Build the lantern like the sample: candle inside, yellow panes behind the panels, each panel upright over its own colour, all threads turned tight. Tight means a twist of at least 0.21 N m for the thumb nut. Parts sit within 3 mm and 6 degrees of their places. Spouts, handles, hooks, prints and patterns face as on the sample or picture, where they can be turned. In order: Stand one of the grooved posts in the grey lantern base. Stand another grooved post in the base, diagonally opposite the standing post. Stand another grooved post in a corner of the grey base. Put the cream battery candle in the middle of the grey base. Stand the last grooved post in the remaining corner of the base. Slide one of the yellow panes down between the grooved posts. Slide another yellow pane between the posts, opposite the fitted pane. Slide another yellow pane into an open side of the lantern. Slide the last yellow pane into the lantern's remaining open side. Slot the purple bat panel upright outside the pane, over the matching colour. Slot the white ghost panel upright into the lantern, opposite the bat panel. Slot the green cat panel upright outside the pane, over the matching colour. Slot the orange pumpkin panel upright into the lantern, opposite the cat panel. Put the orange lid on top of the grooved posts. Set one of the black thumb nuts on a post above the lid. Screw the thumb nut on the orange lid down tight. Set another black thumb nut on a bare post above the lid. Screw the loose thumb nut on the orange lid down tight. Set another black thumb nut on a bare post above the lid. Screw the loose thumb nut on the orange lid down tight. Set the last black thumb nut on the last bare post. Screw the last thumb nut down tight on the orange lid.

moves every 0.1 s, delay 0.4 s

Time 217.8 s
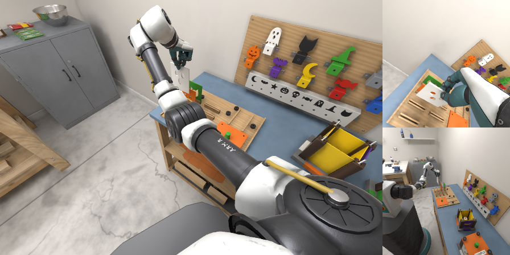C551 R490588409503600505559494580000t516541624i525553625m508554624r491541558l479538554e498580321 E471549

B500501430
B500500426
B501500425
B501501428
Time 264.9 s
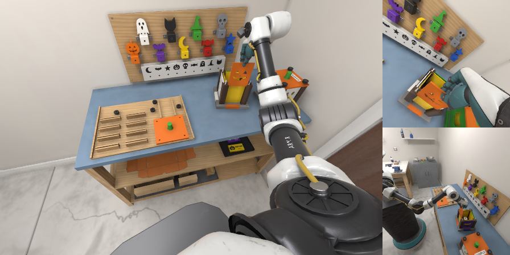C551 R563591423499600507491493599000t515538623i521551625m507550625r490540560l479538554e565584326 E471549

R500517498499500500500
R499526498
R499531499
R499536498
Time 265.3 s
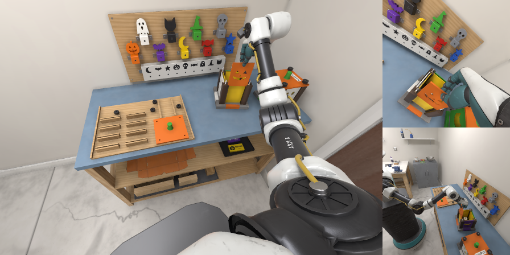C551 R563592423499600508491492599000t515538623i521551625m507550625r490540560l479538554e566584325 E471549

R500537498
R500530498
R499523498
R499516498
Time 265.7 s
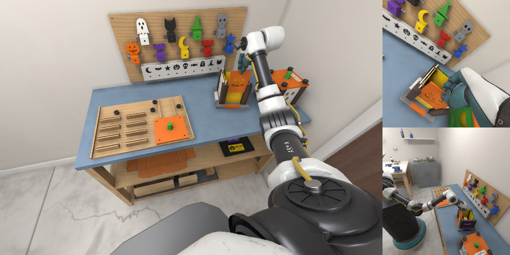C551 R563606423499600506491493599000t515538623i521551625m507550625r490540560l479538554e567590322 E471549

R499511498
hold
hold
hold
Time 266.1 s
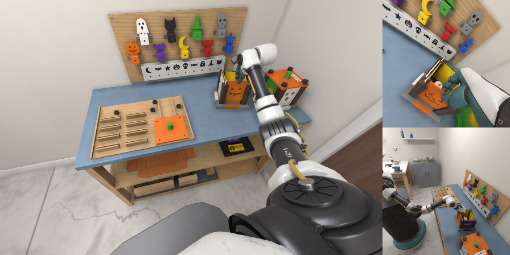C551 R563617423499600507491493599000t515538623i521551625m507550625r490540560l479538554e568594319 E471549

R500498499
Rt503526488i499488495m498487493l500499500
Rt501509497i500496499m499495498l500499500
Rt500499500i500501500m500501500l500501500
R499498498t500497500i499503500m500503500l500501500
Rt500496500i499505500m500505500
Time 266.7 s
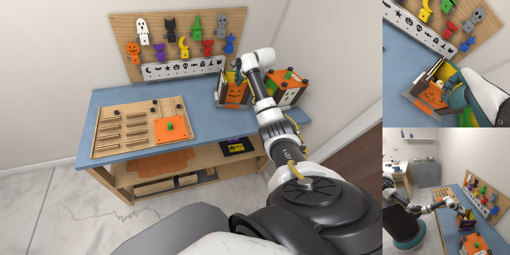C551 R563619423499600507491493599000t515538623i521551625m507550625r490540560l479538554e568595319 E471549

Rt500484500i501521501m500518500r500500502l501500502
Rt500483500i501522500m500526499r500501503
Ri502523500m499525499r500500504
Rt500495501i501509500m499512500r500501503l500500502
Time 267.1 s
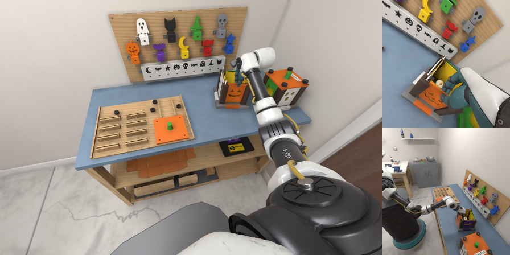C551 R563619423499600507491493599003t515535624i521553625m507552625r490540560l479539554e568595319 E471549

Rt500499500i501501500m500500501r500500502
R499495498r500500502l500500502
R499486498
R497475497l500500501
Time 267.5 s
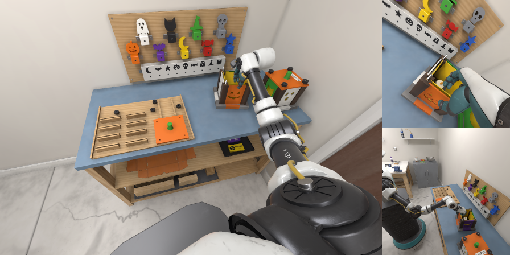C551 R563619423499600507491493599044t515519624i523577625m506578624r490540564l479538556e568595319 E471549

R487468491500497500500m500499500l500501501
R474470484500494500500
R462485478500491500500
R453503474500490500500
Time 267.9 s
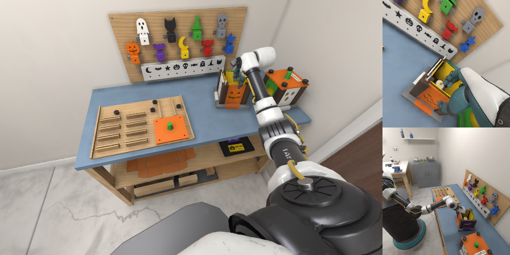C551 R563616423499600507491493599043t515518624i523576625m506576625r490540566l479538558e568593319 E471549

R451514473500489500500
R451516473500489500500
R451516473499489500500
R450516472499489500500
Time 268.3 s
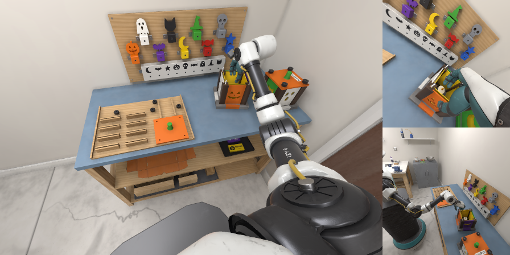C551 R551608416498600507481493598042t515518624i523576625m506575625r490540566l478539559e567597317 E471549

R450515473499489500500
R451515473499489500500
R451515473499489500500
R451516473499489499500
